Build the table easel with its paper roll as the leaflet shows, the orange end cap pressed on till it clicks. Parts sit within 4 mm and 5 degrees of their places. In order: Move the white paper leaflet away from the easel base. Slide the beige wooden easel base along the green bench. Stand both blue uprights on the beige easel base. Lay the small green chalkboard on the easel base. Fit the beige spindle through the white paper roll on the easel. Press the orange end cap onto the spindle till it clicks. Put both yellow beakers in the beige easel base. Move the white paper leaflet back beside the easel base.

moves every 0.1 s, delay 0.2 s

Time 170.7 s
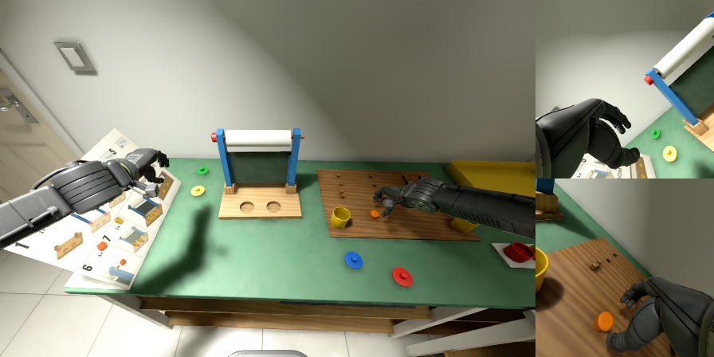C545 R599642354500600499504501600048t513509604i520570606m505570605r492534556l482533550e620559270 L432591345500591542499542409030t512482604i520439606m505439605r492466556l482467550e375568254 E500545

hold
R499499500
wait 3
R497510499501500500500
R495521499e493508511
R496528499501499500500e492513512
R497528499e492513511
R499520499
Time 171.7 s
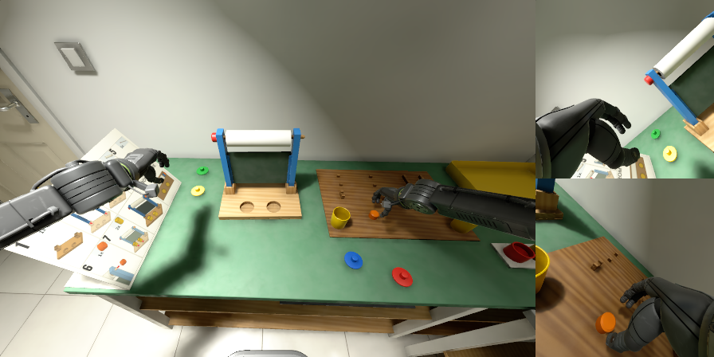C545 R598644354500600500504500600048t513509604i520570606m505570605r492534556l482533550e619560272 L432591345500591542499542409030t512482604i520439606m505439605r492466556l482467550e375568254 E500545

hold
hold
hold
hold
Rt500503500i500498500m500497500
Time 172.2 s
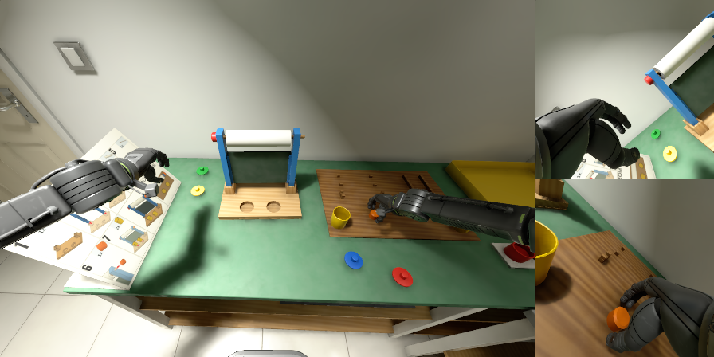C545 R597652354500600500503500600048t513509604i520570606m505570605r492534556l482533550e617563274 L432591345500591542499542409030t512482604i520439606m505439605r492466556l482467550e375567254 E500545

Rt500505500i500496500m500495500
Rt500505500m500495500
Rt500505500i500495500m500495500
Rt500504500i500495500m500495500
Rt500504500i500494500m500495500
Rt500504500i500494500m500495500
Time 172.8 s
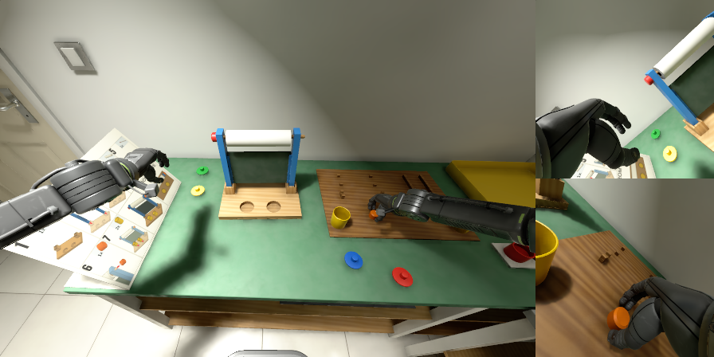C545 R597652354500600500503500600039t513514604i520566606m505564605r492534556l482533550e617563274 L432591345500591542499542409030t512482604i520439606m505439605r492466556l482467550e375567254 E500545

Rt500504500i500494500m500495500
Rt500504500i500493500m500495500
Rt500504500i500493500m500495500
Rt500501500i500498500m500499500
Rt500508499i499497499m500498499r500500499l501500499
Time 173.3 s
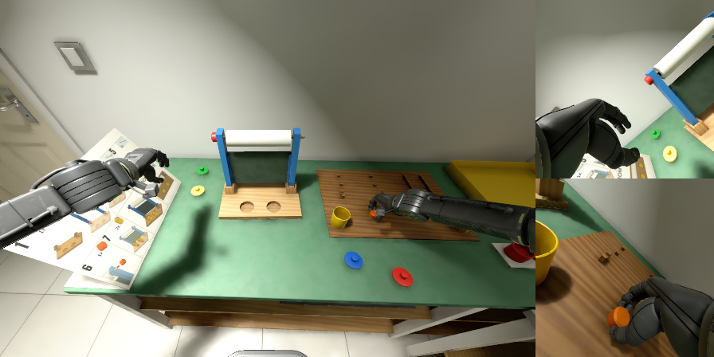C545 R597652354500600500503500600026t513518605i520557606m505557605r492534556l482533550e617563274 L432591345500591542499542409030t512482604i520439606m505439605r492466556l482467550e375567254 E500545

Rt501514497i499495498m500496498r500500497l501500498
Rt501512497i499495498
Rt501513497i499493498m500493498l501500498
Rt501512497r500500498l501500498
Rr500500498
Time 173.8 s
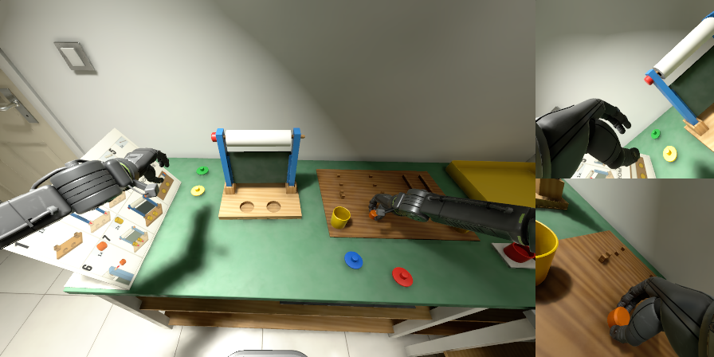C545 R597652354500600500503500600024t513520605i520556606m505557605r492534553l482533549e617563274 L432591345500591542499542409030t512482604i520439606m505439605r492466556l482467550e375568254 E500545

Rr500500498l500500498
hold
Rr500500498l500500498
hold
R500491499
R500477499r500501498l500501499
R499461499
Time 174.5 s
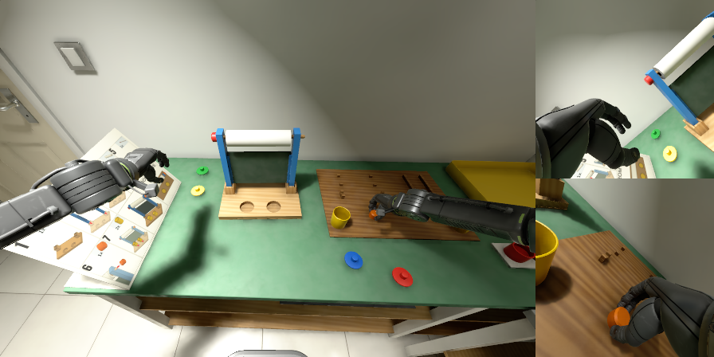C545 R597652354500600500503500600023t513520604i520555605m506556605r492534550l483533545e617563274 L432591345500591542499542409030t512482604i520439606m505439605r492466556l482467550e375567254 E500545

R499449498500500501500
R495444497500500506500
R490443495500500513500t502514497r499501499l500501499
R484450493500500520500t502516496i499492498m499493497e509485480
R479459492500500525500t502517496i499491498m499492497
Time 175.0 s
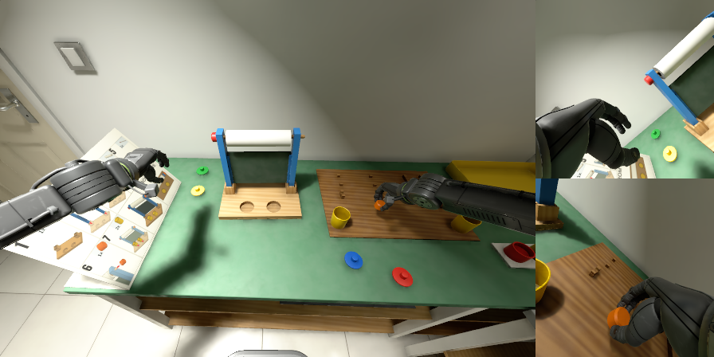C545 R597635354497600501503499600023t513519604i520555605m506556605r492535548l482534544e621557269 L432591345500591542499542409030t512482604i520439606m505439605r492466556l482467550e375567254 E500545

R476467492500499528500r500501499
R475472492500499530500
R475475491500499531500
R475475491501500531500
R475476491501500531500
